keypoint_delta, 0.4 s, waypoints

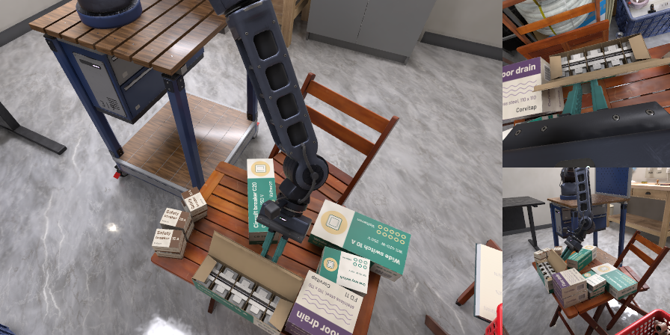R 43 683 262, -34 72 -61, -87 0 49, 17. Camera 1331, 0 79 61, 100 0 0

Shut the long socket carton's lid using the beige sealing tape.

R466482439485500509515500493
